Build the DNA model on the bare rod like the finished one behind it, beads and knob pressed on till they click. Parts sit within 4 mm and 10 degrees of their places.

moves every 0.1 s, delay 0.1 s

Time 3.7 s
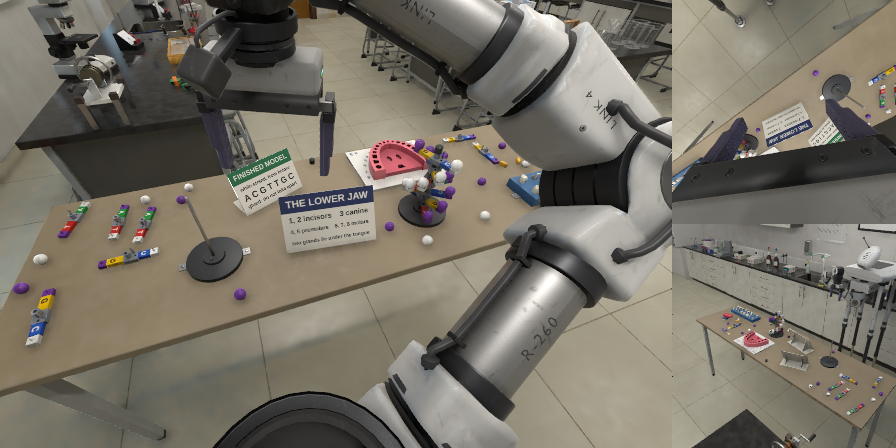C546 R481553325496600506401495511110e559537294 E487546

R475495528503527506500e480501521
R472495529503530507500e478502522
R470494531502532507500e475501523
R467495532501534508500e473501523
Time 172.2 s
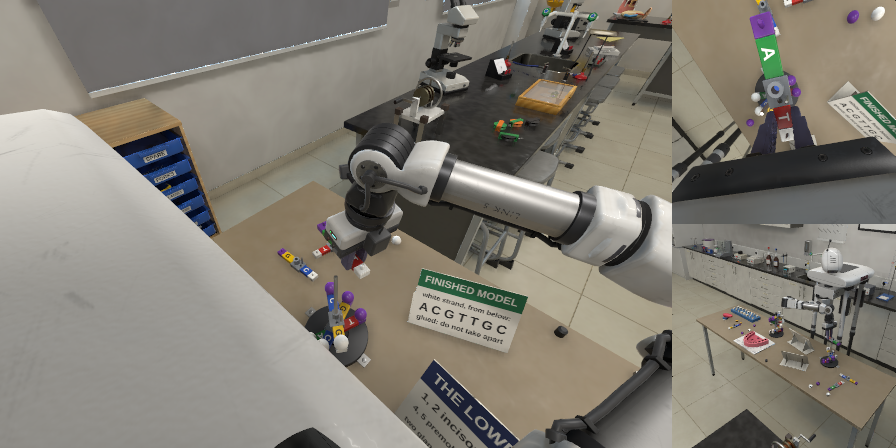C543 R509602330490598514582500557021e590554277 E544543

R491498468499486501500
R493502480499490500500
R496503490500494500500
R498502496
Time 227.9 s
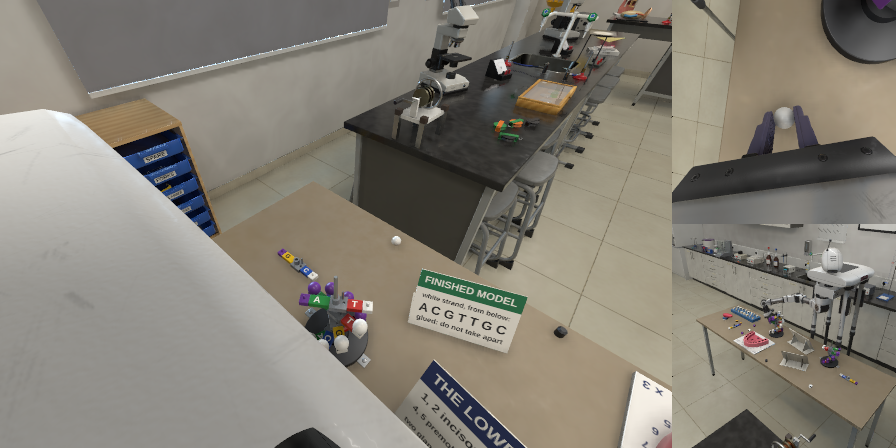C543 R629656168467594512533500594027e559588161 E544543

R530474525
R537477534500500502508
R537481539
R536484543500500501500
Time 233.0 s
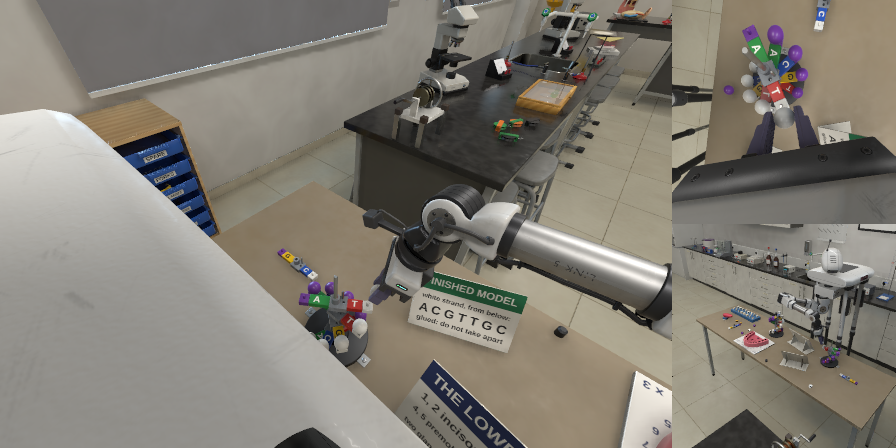C543 R521618326467594511533500594028e598555252 E544543

R491516499
R495516500
R498513500
R500510500500500502500
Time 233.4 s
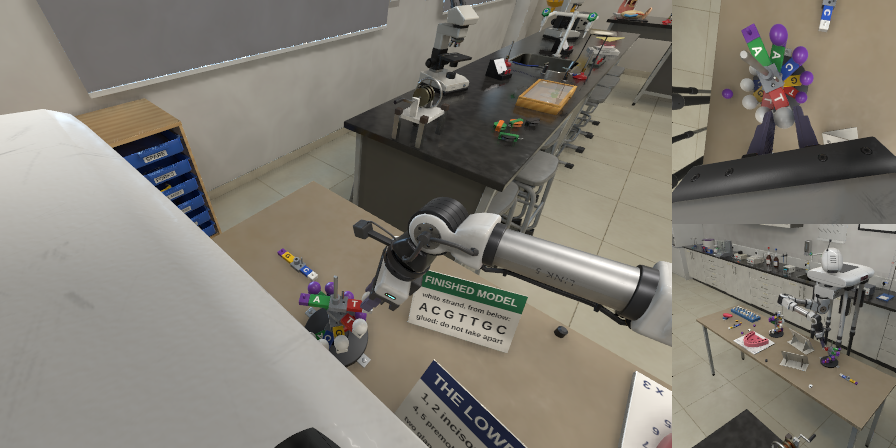C543 R517624326467594511533500594027e598556256 E544543

R501509500501500504500
R501509500501500505500
R501511500501500504500
R501514500500500502500
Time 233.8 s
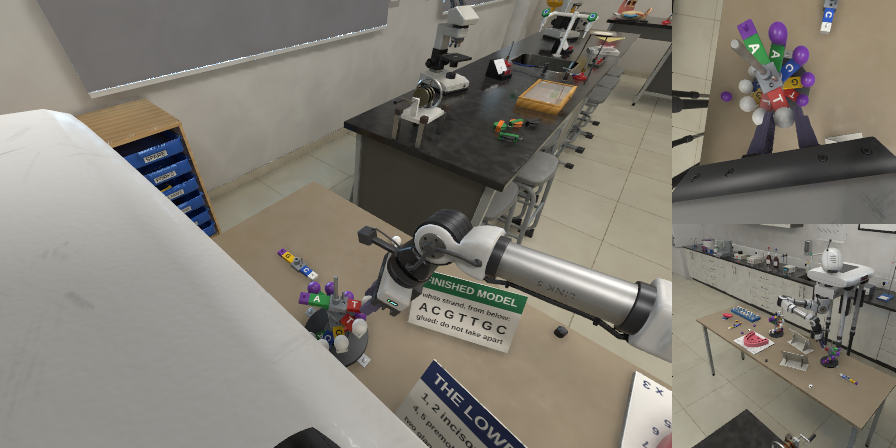C543 R517627326461591513533501594027e599560254 E544543

R501517499
R501518499
hold
hold
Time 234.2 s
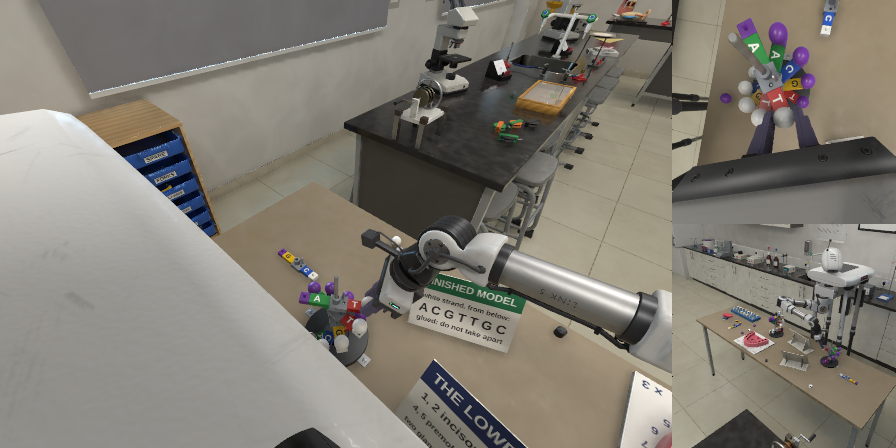C543 R517629326459590514533500595027e600563253 E544543

hold
R502515500
R502516500
hold
hold
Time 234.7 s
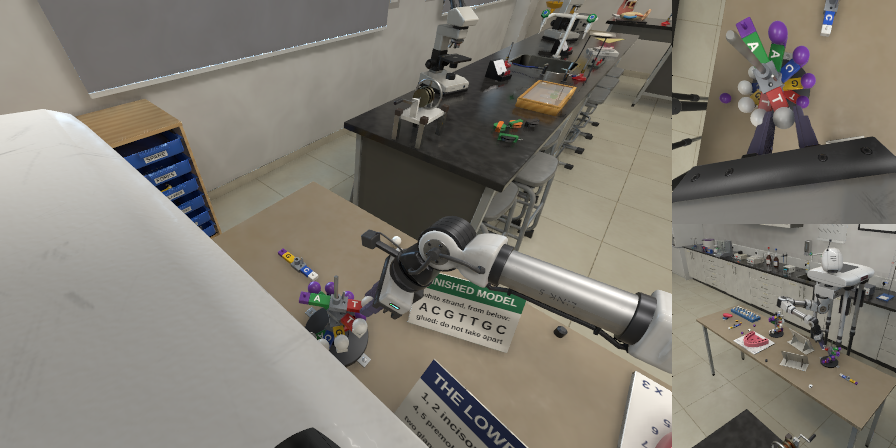C543 R517629326459590514533500595027e600564253 E544543

hold
R501509499
R501504499
R501499499498500496500
R501495499498500495500
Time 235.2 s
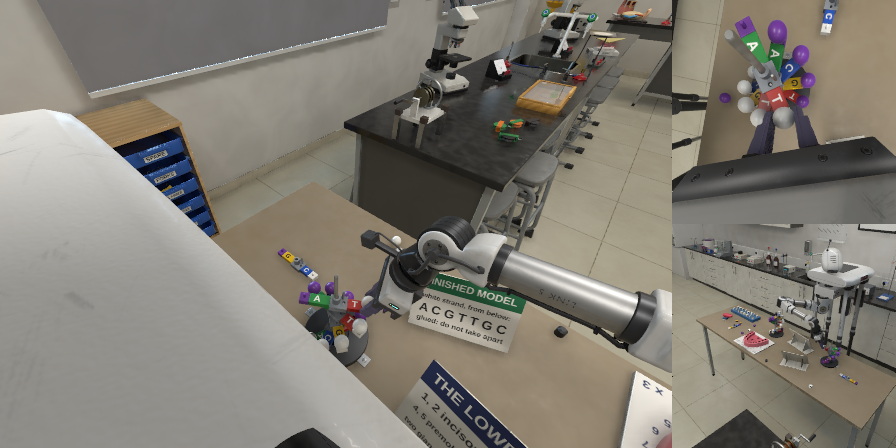C543 R517629326460591514533500594027e600563253 E544543

R501494500498500495500
R500493500499500496500
R500496500500500497500
hold
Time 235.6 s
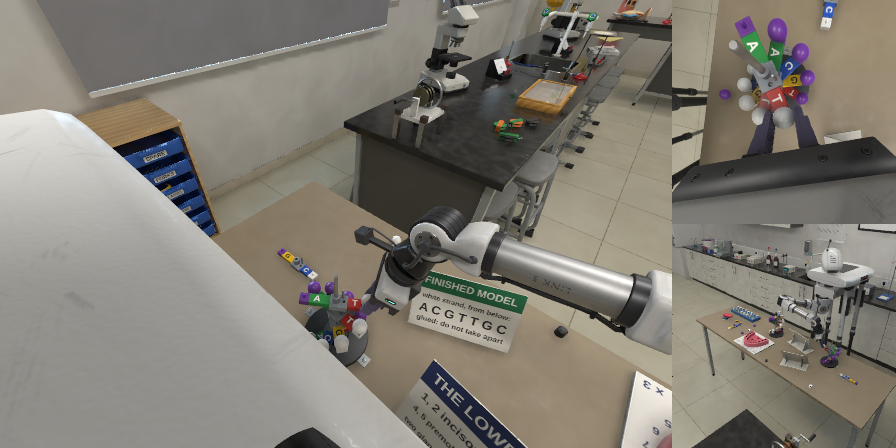C543 R517627326466593511533500594027e598558256 E544543

R500500500
hold
hold
R500503500
R500505500499500500510
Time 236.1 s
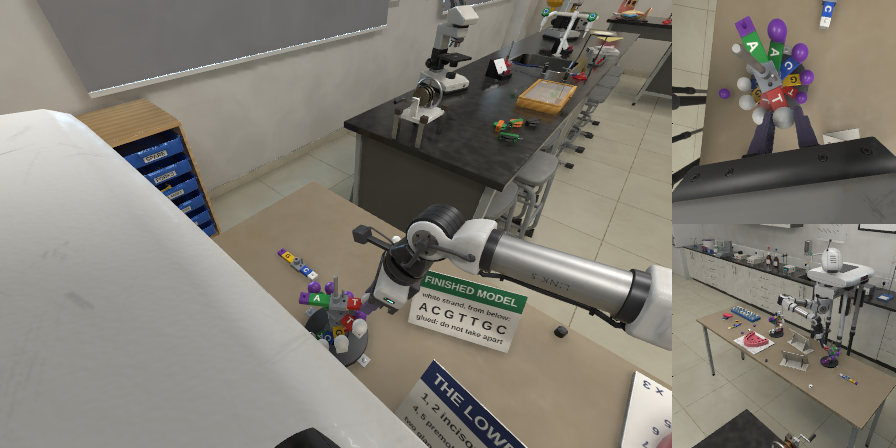C543 R517626326467594512533500594027e598557256 E544543

hold
R500501500
hold
hold
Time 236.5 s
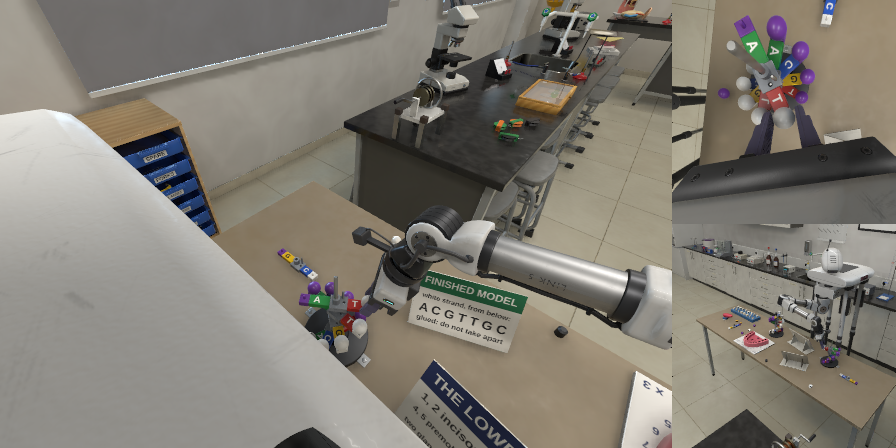C543 R517628326467594511533501594037e598557257 E544543

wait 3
R502496499
R503491499500500500510
R506485498500499500500
R507480497500497500500
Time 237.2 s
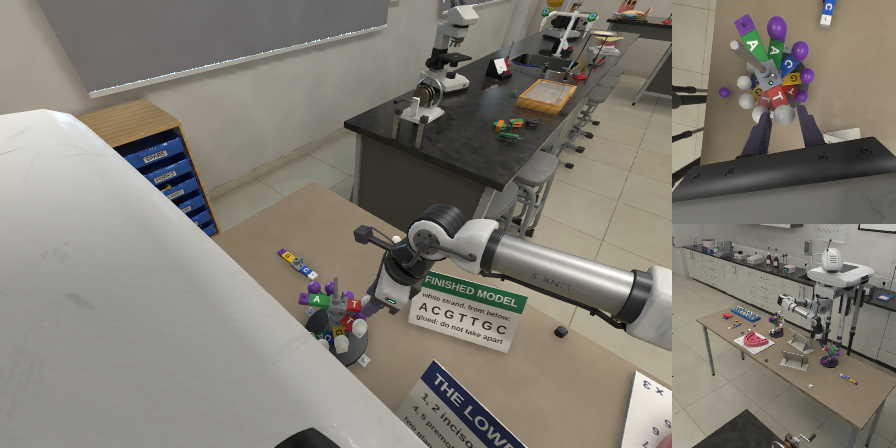C543 R518626325467594511533501594037e598557256 E544543

R507477494501492500500
R505478490501488501500
R499485485500486501500
R490494480500485500500
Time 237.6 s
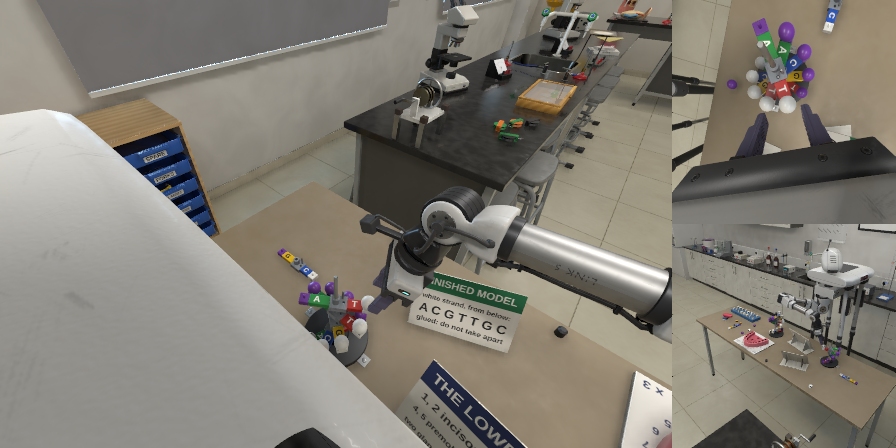C543 R520617323466594508523500597047e599556251 E544543

R478505477500483500500
R470512475500482501500
R467519475499481501500
R469523476500480501500
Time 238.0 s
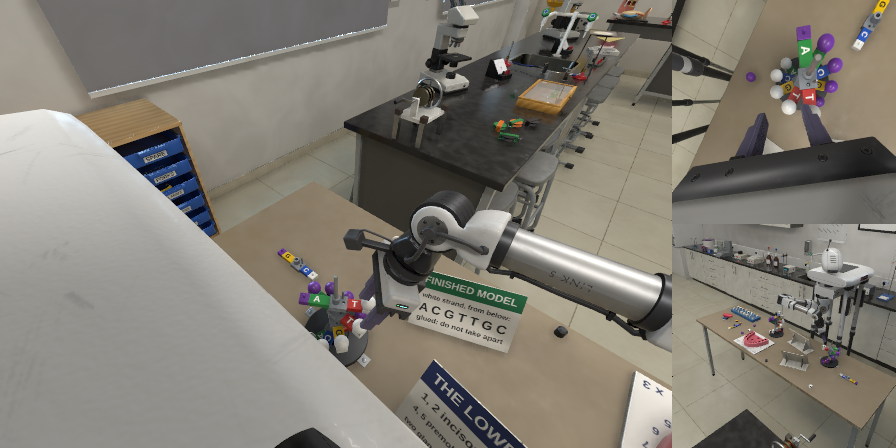C543 R512618314465594500500500600047e599558254 E544543

R472527478500480500500
R474530478500481500500
R477533478500481499500
R479535478500480499500
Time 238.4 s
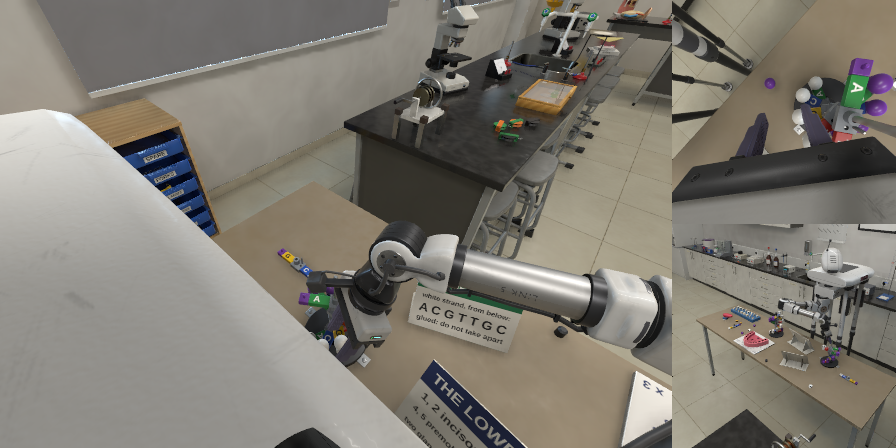C543 R500628305466593490472500596047e597564266 E544543

R480535479500481500500
R482535480501482500500
R486531484501484499500
R490526488501487499500
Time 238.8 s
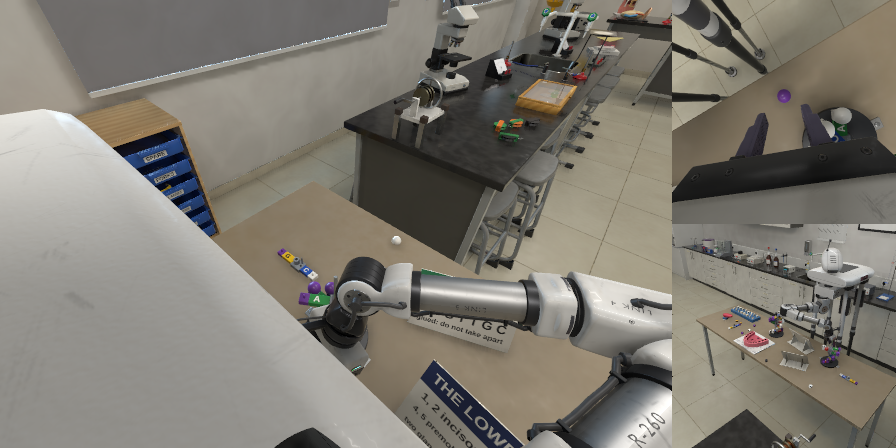C543 R492643296470594482447500585047e592571279 E544543

R494519493500491500500
R497512496500495500500
R499505498500498500500
hold
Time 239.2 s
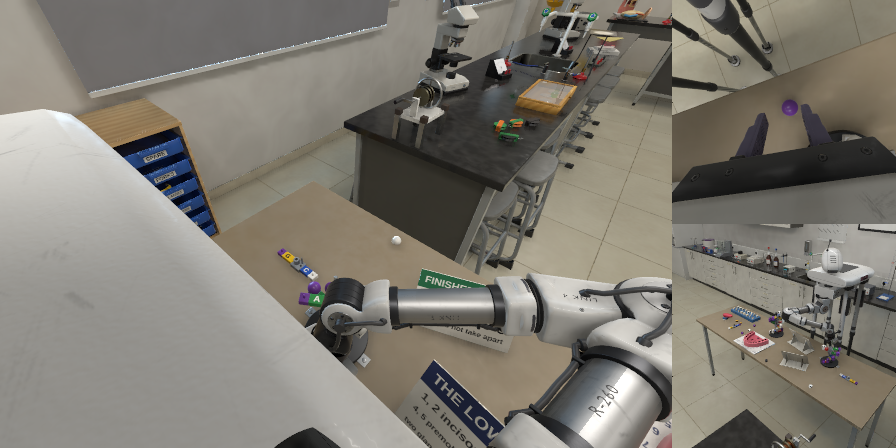C543 R489652293474594478436500576047e589575286 E544543

R500500500500500500500
hold
hold
R499503501
R497506501
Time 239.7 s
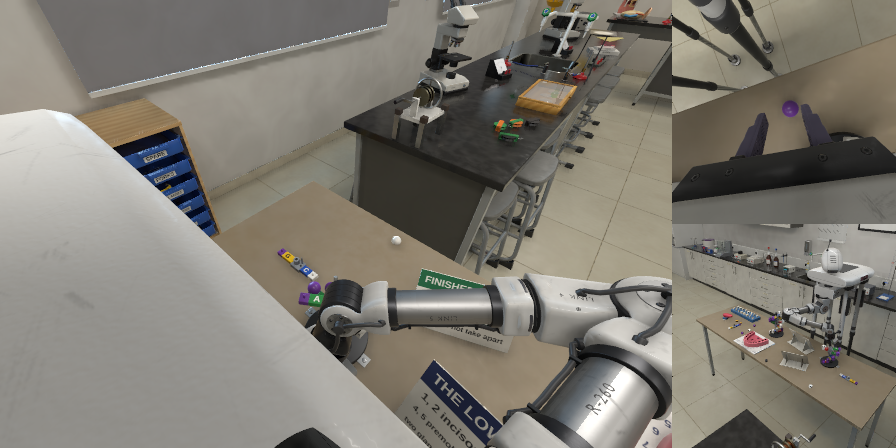C543 R489652292474594478435500576047e589575286 E544543

R495512502
R494518502
R495521501
R497520500
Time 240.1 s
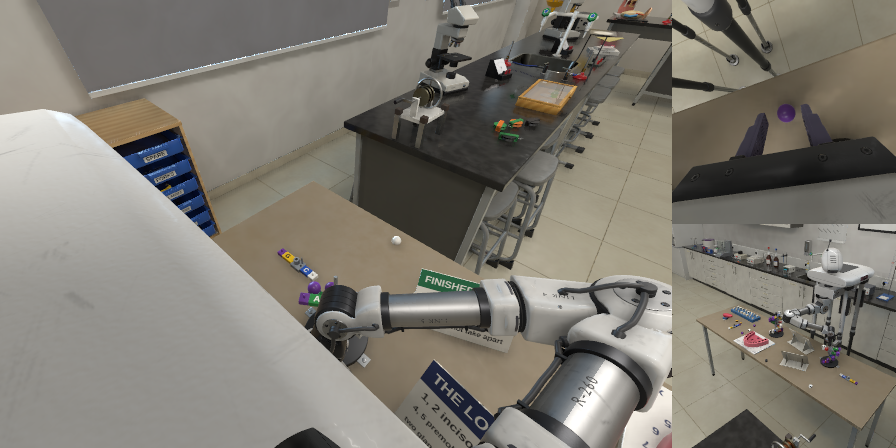C543 R487658293474594478435500576047e587578289 E544543

R499515500
R500510500
R500505500
hold
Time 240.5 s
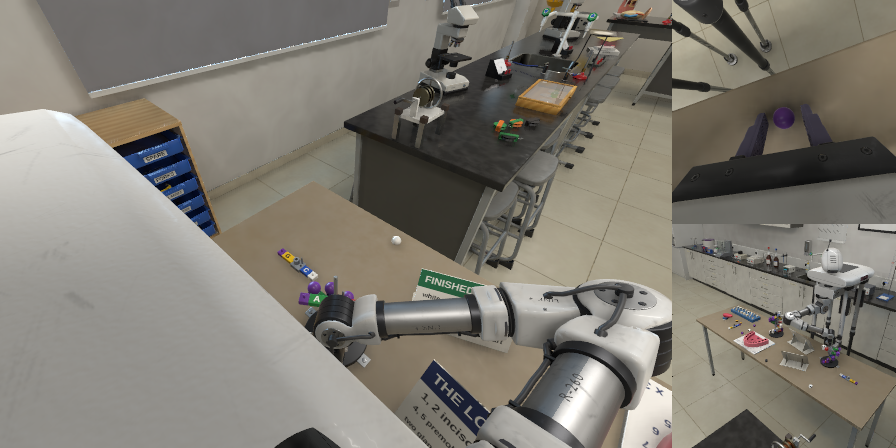C543 R486663293474594478435500576047e586582291 E544543

R500501500500500500460
R500501500500500500460
R500501500500500500460
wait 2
R500501500499500500464
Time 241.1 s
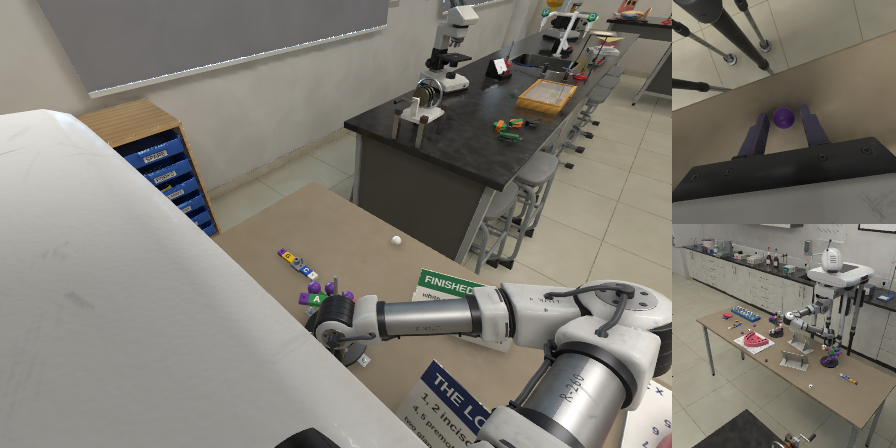C543 R486663293474594478435500576036e586582290 E544543

hold
hold
hold
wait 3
R500497500500500500508
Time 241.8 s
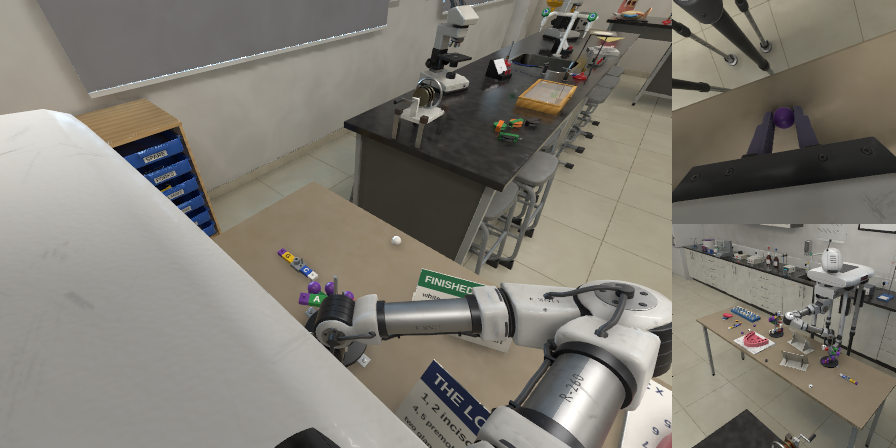C543 R486663293474594478435500576027e586582290 E544543

R500491500500499500500
R500481500500496500500
R501471502500493500500
R501461506500489500508
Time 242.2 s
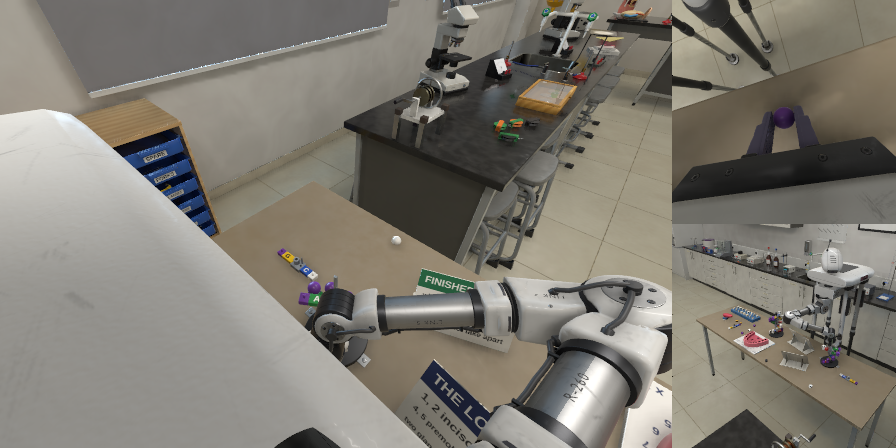C543 R486658293475594477432500574028e586580290 E544543

R501454511500486500500
R501451516500484500500
R500451520500482500500
R500452525499481500500
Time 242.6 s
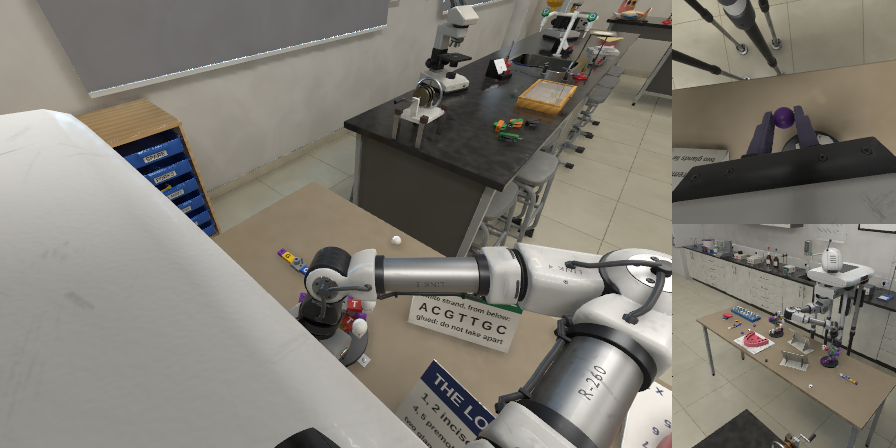C543 R487639298480594473419500559028e584570292 E544543

R500455529499481500500
R500463536500482500500
R499472543500482500500
R499481548500482500500
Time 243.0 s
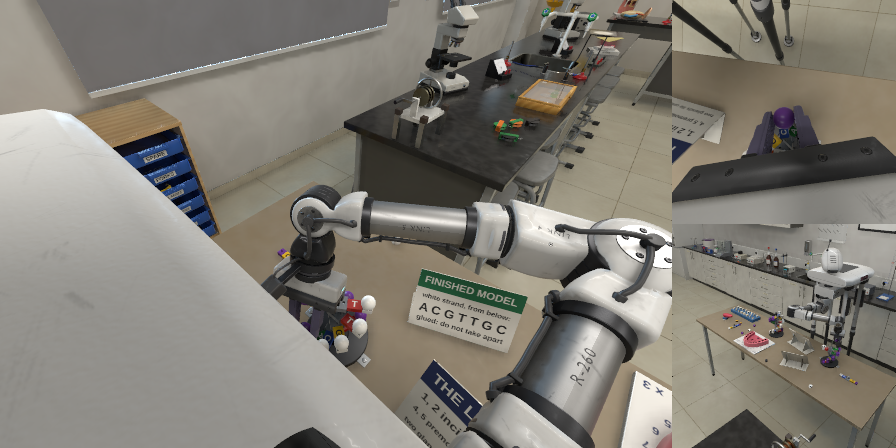C543 R487622311488594468407500536028e579564297 E544543

R499487548500483500500
R499492541500486500500
R499495532500488500500
R500501519501492500500
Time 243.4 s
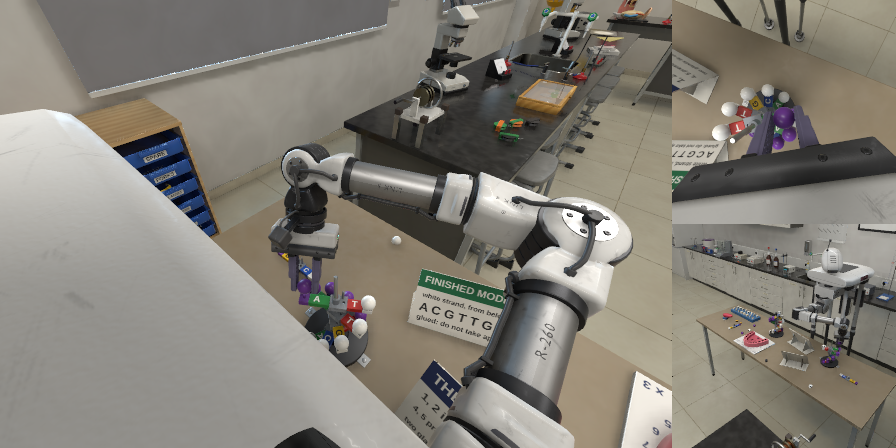C543 R487617329495594465401500514028e569563307 E544543

R500504509501495500500
R500504503
hold
hold
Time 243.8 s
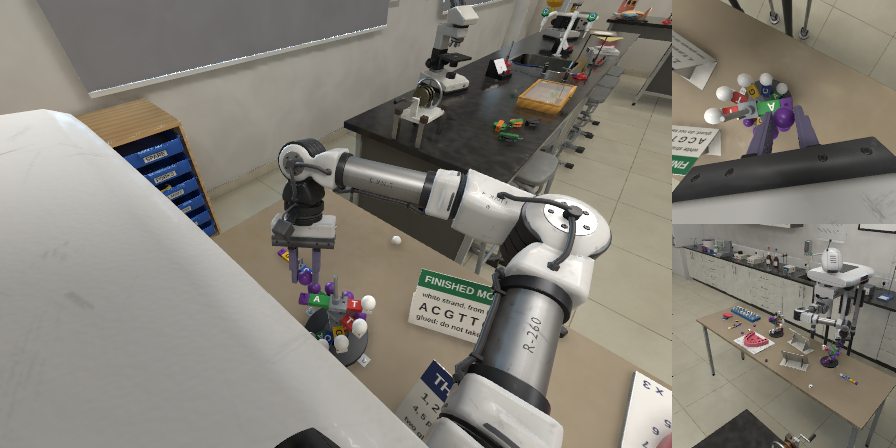C543 R487618333497594466400500508028e566564309 E544543

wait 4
R499501497500500500490
R498503493
R498508491
R498512491
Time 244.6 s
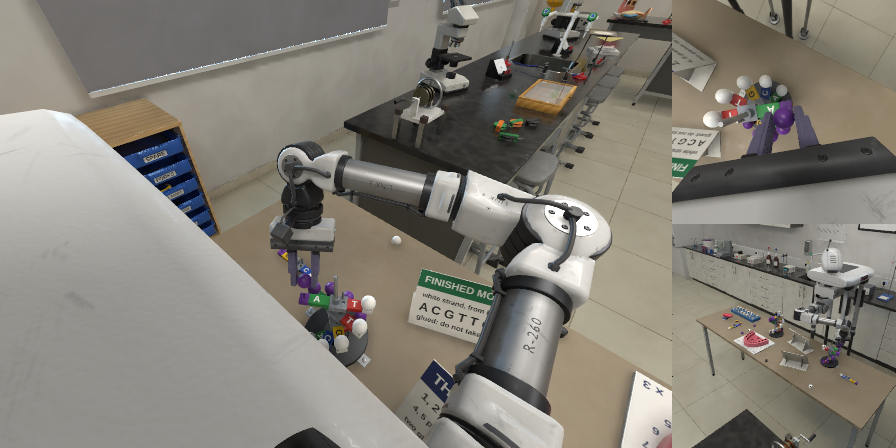C543 R486619331497594466400500508028e566565309 E544543

R498513494
R499511497
R500511500
R500511500500500499500
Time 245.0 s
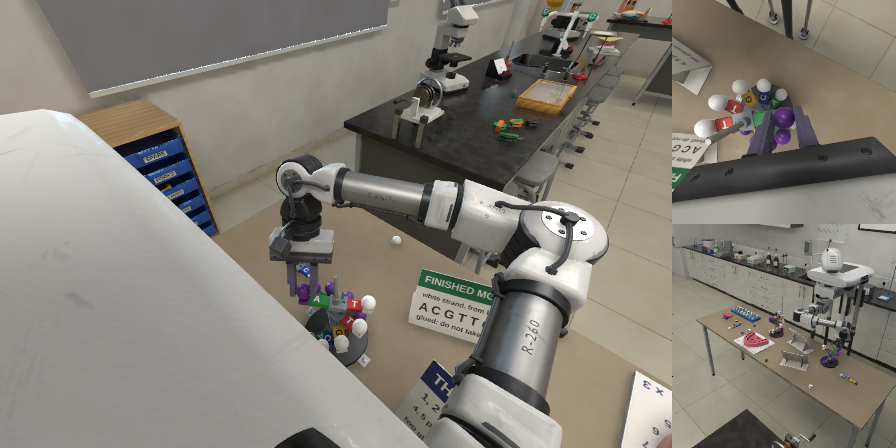C543 R486624329497594466400500508027e567567309 E544543

R500509500500500497500
R499507500500500495500
R499508501500500495500
R499511500499500497500
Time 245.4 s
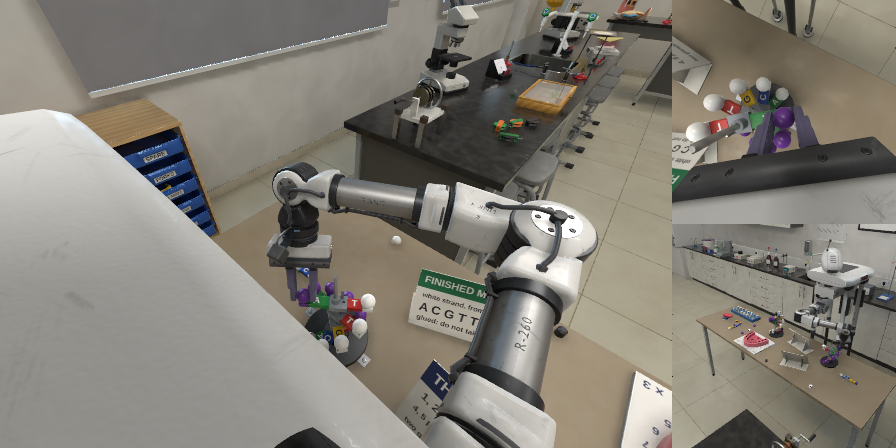C543 R486627329502594466400505508027e565568310 E544543

R500512500
R500514500500500500500
R500515500
hold
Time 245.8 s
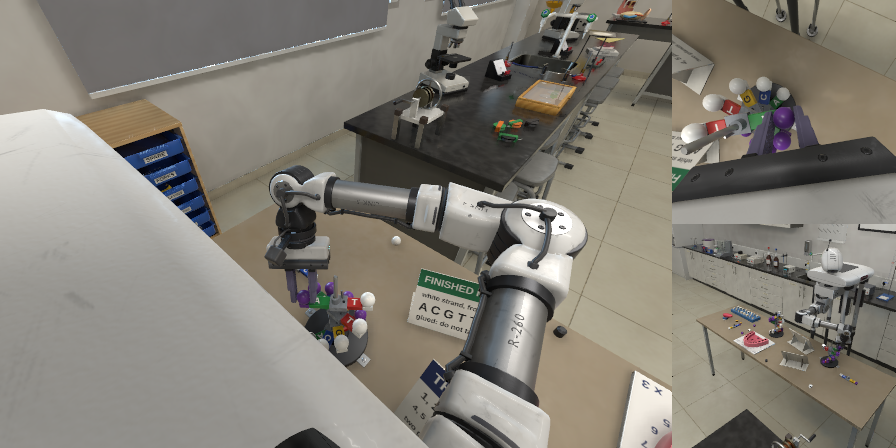C543 R486629330504593465401507508027e563568312 E544543

hold
R499515500
hold
R499516500
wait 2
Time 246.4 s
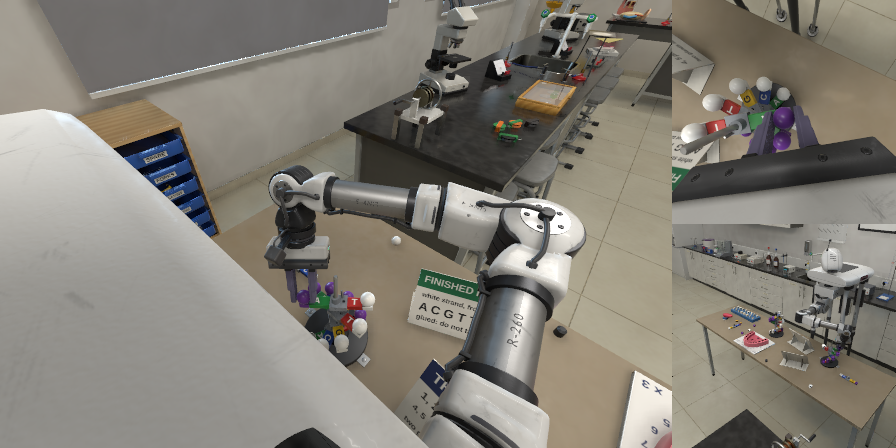C542 R486629330504593464401507508027e563568313 E544543

R499513500
R499510500
R499505500
R499500500501500501500
R500496500501500503500
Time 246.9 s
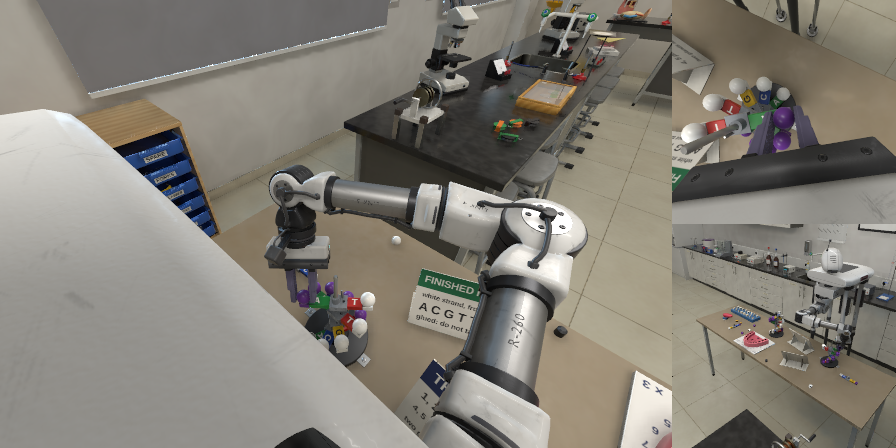C543 R486628330504593465401507508027e563568312 E544543

R500494500501500505500
R500493500501500504500
R500495500500500503500
hold
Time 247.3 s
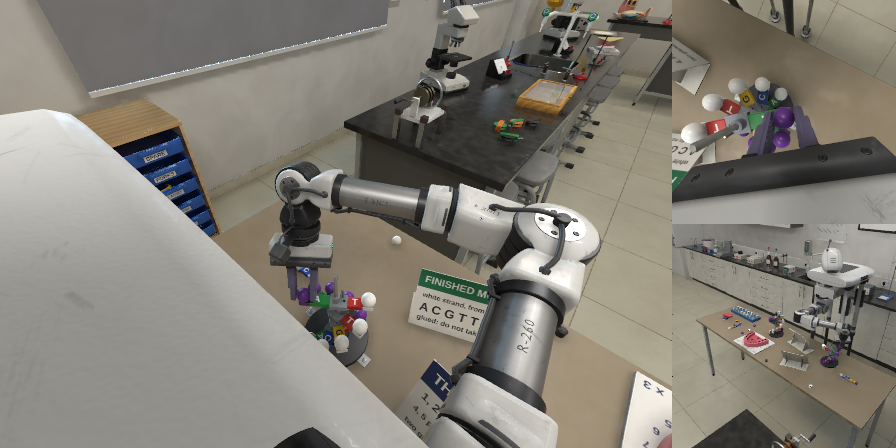C543 R486626329499594466400501508027e566568310 E544543

hold
hold
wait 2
R500502500
R500504500500500500510
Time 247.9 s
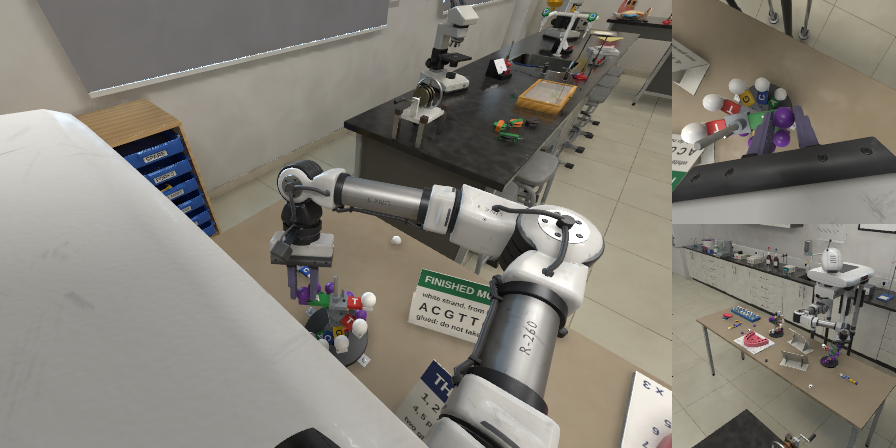C543 R486626329497594466400500508027e567569309 E544543

R500504500
hold
hold
hold
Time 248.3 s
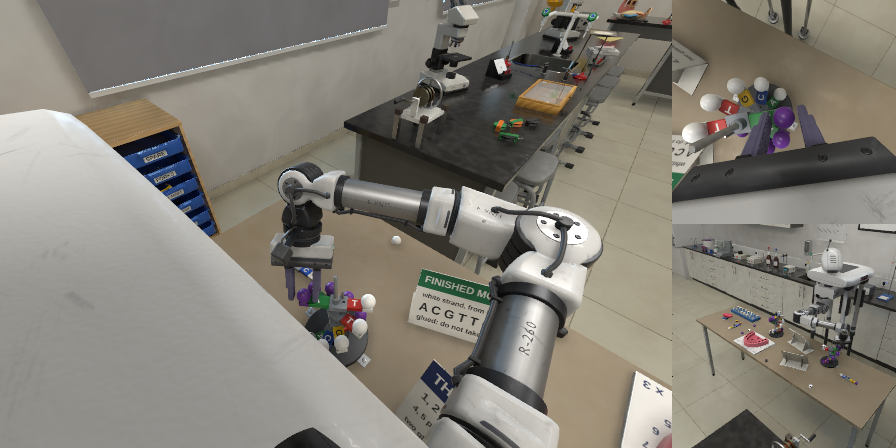C543 R486627329497594466400500508037e567569309 E544543

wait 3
R500496502
R501490503500500500503
R501481506500502500500
R501475505500506500500
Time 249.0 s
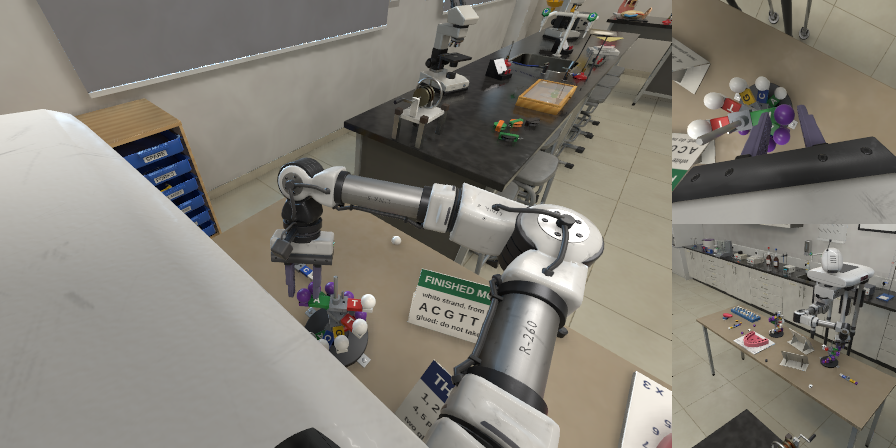C543 R486624330497594466400500508037e567568309 E544543

R504471497501511500500e508481490
R507471486501516500500e516479482
R511474474501519499500
R514479464500520499500
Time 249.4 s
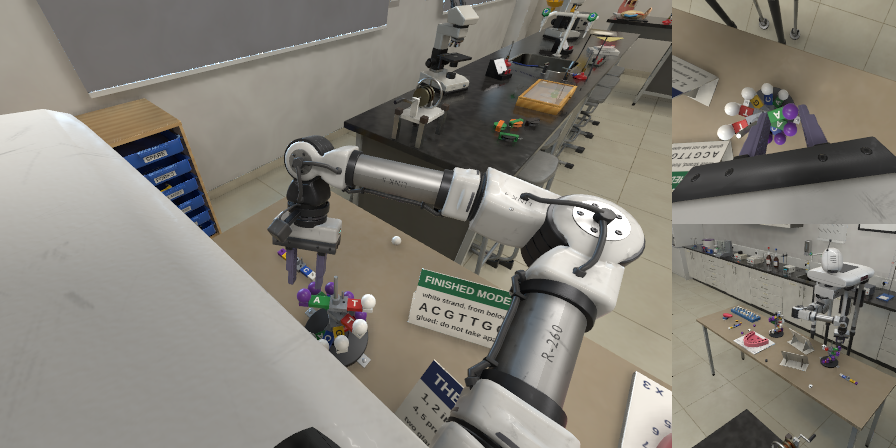C543 R488613328491594468403500525040e570562305 E544543

R518484458500520500500
R523487457501520500500
R529489460501520500500
R534490464500520500500
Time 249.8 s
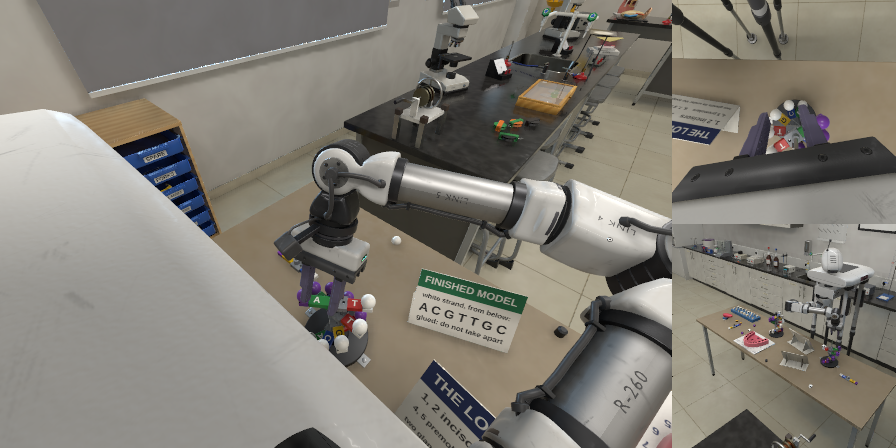C543 R495606311483595473415500552040e583556289 E544543

R540492471500520499500e531497432
R545493478500520499500e526500429
R549493486500520499500e520504429
R551493493500520499500e514507433
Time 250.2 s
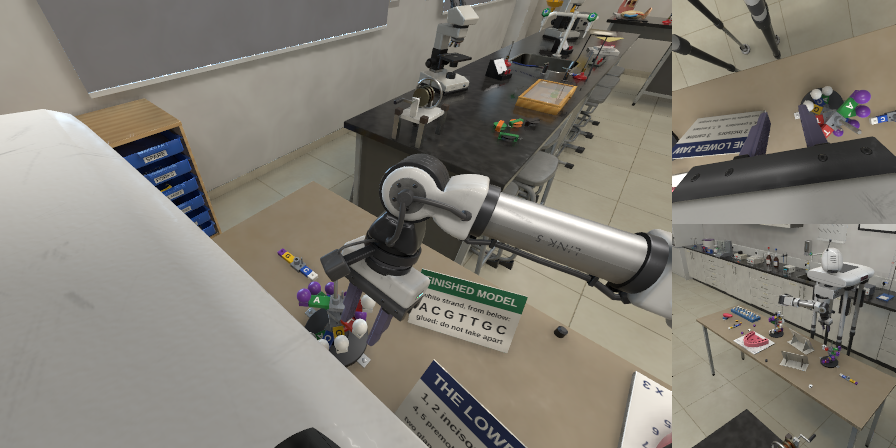C543 R512603299477595480433499574040e596555262 E544543

R552493497500520499500e508508438
R550492499500519499500e503505445
R543493499500516499500e500504456
R535495498500513499500e498503467
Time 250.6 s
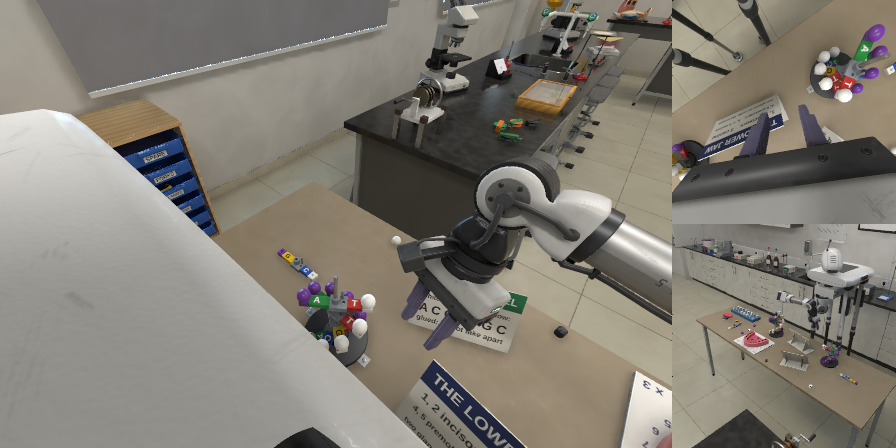C543 R533600298473595487456500590040e600558235 E544543

R524497497500509499500e498502476
R515498496500506499500e498500483
hold
R502500499
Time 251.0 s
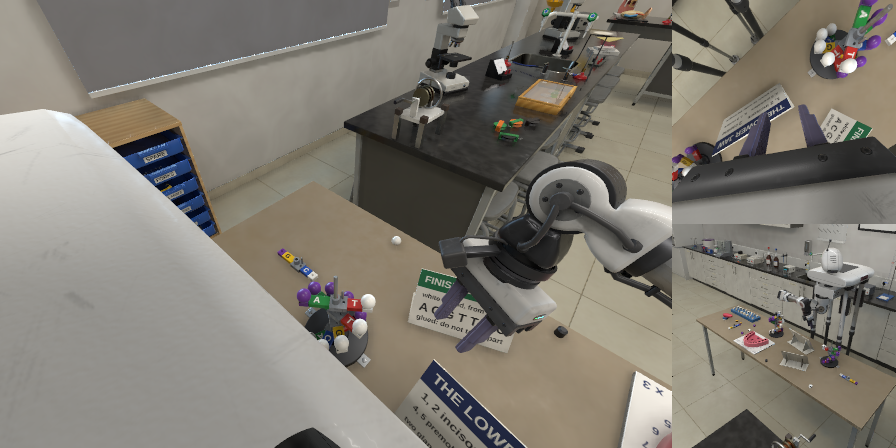C543 R542598296472596491467500595040e599559224 E544543

hold
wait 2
B500497500
B500491500
R500500500 B500483500
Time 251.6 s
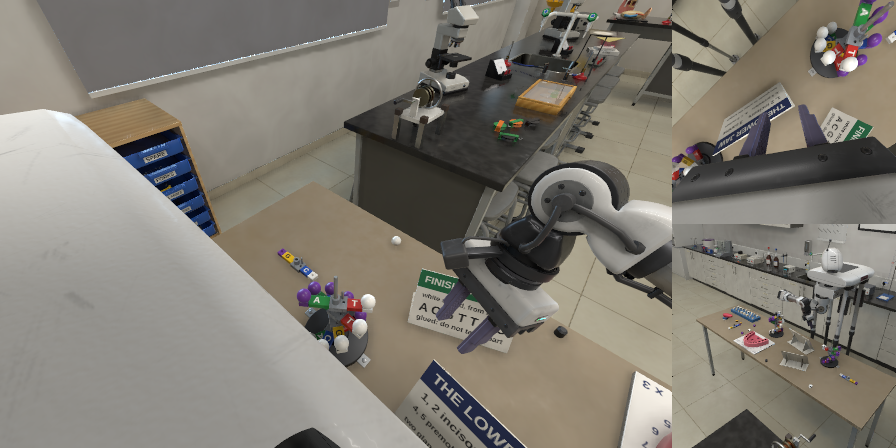C543 R542598296473596491467500595040e600559223 E544543

B500477500
B499471500
B499466500
B499462500
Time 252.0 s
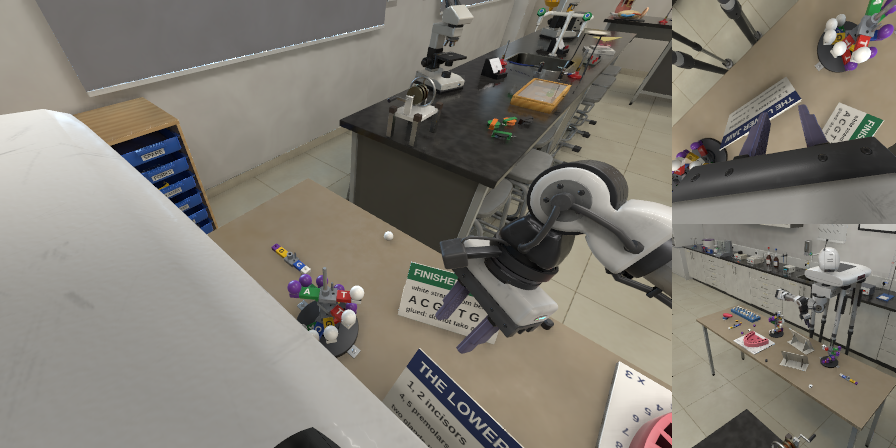C543 R542598296473596490467500595040e599559224 E544543

B500460500
B499458500
B499457500
B499458500
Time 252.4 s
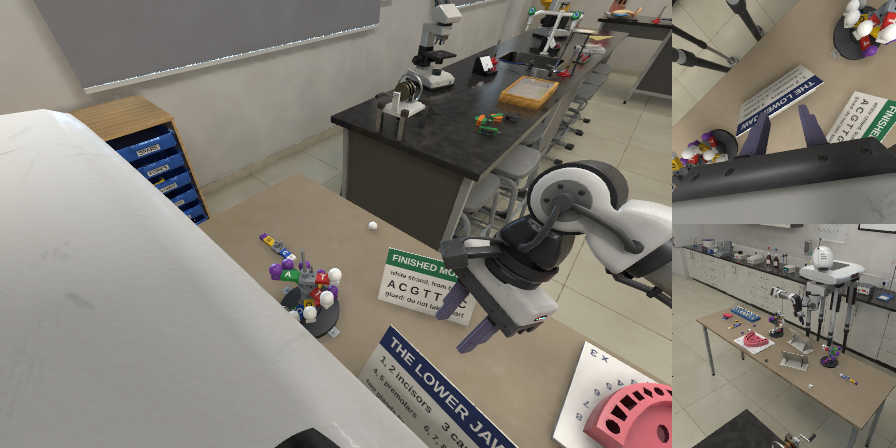C543 R542598296473596491467500595040e599559224 E544543

B500460500
B500462501
B500466501
B499471500
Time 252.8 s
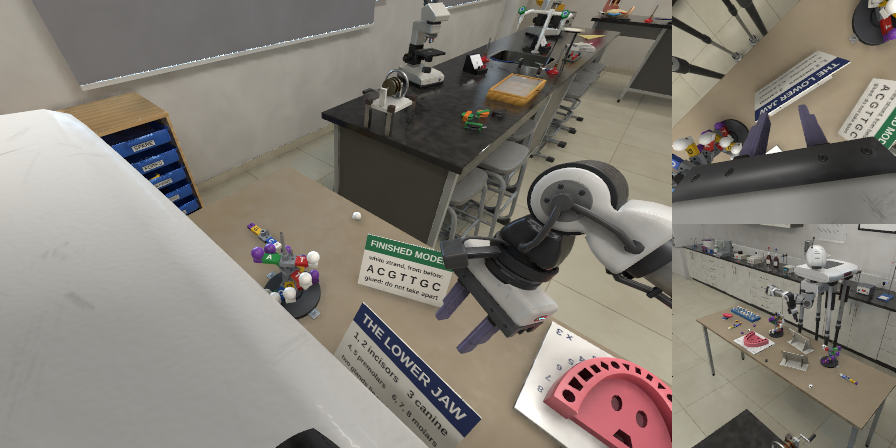C543 R542598296473596491467500595040e599559224 E544543

B499477499
B499483500
B500490500
hold
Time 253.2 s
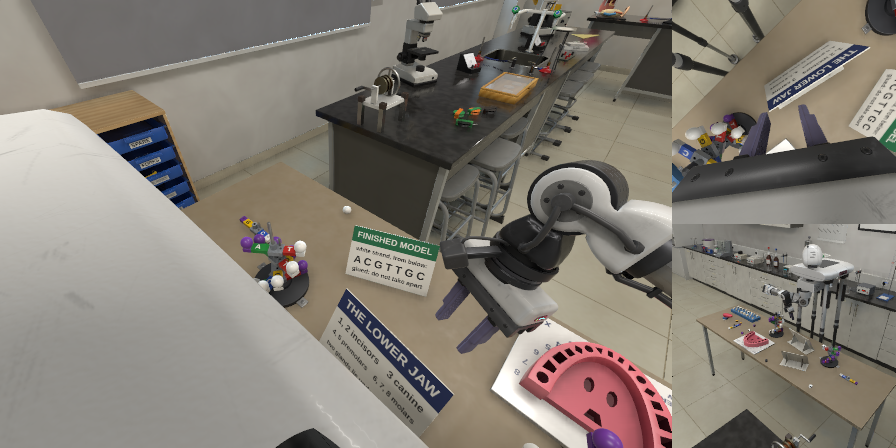C543 R542598296473596491467500595040e599559224 E544543

hold
hold
hold
hold
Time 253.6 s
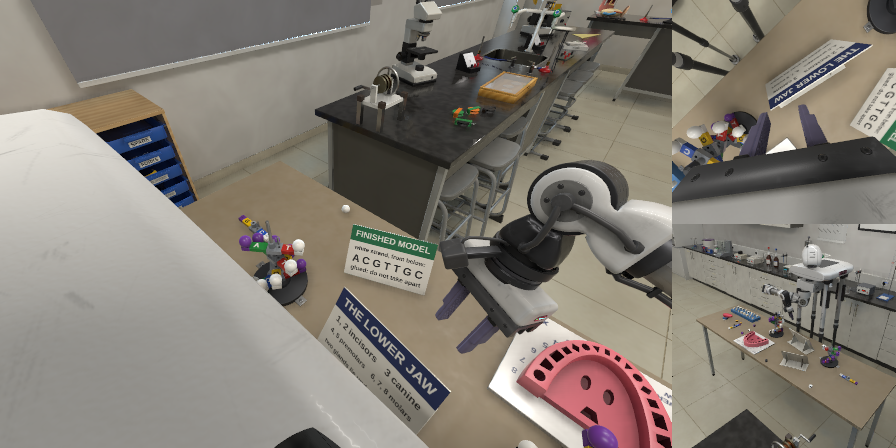C543 R542598296473596491467500595040e599559224 E544543

R502500501500502500500
R504501502500504500500
R509502504500507500500
R514503505500511500500
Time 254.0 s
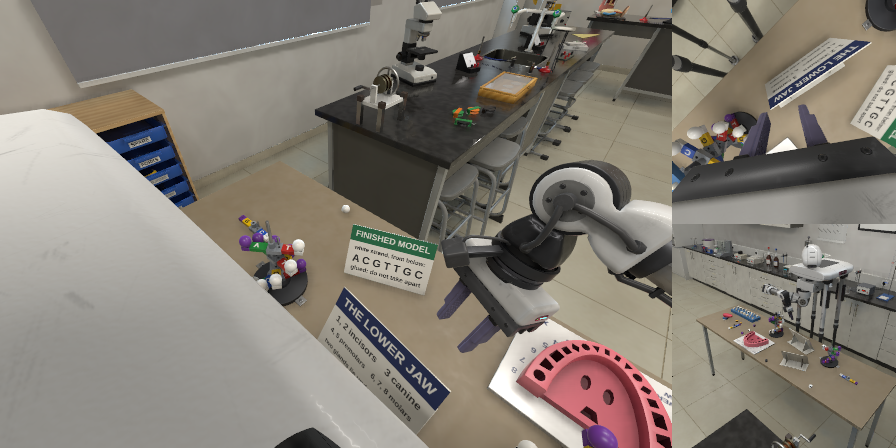C543 R543599296472596491470500595040e599559223 E544543

R520504505500515499500
R525505504500518499500
R529506502500520499500
R531508500500520499500
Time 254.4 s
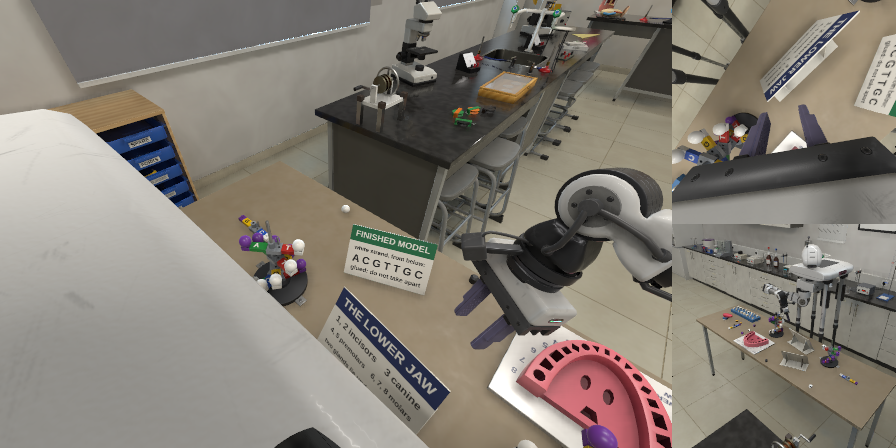C543 R551600298472596497489500599040e598559218 E544543

R533509497500520499500
R534509495500520499500
R536510492500521499500e489500470
R538511489500521499500e488501471
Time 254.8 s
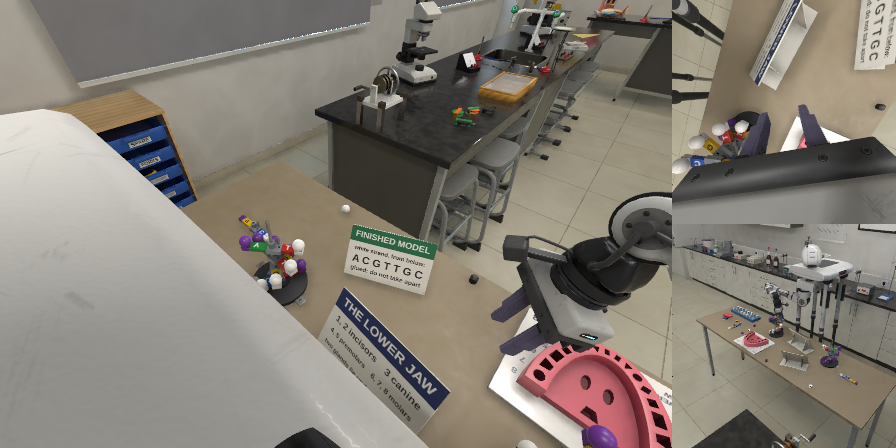C543 R564604297473596505518500598040e595561207 E544543

R540511486500520499500
R541512484500520499500
R542513481499520499500
R542513479499520499500
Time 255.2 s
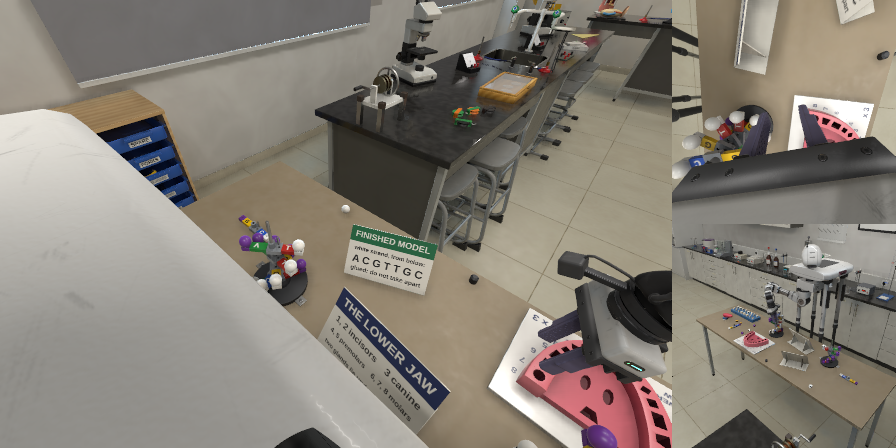C543 R580608291477596512546500589040e590563195 E544543

R543513478499520498500
R543514476499520498500
R543514475499520499500
R543514474499520499500
